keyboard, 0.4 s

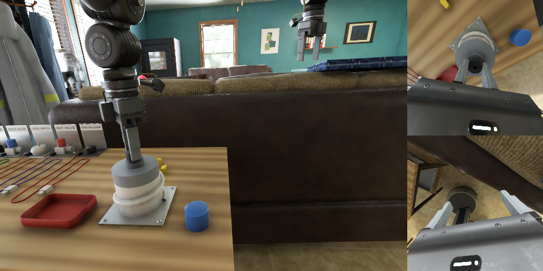R 400 -4 825, 0 100 0, 77 0 64, 110. L -162 172 403, 0 100 0, 56 0 -83, 29. Camera 311, -2 33 94, 100 5 0

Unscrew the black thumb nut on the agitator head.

L> q51 x29
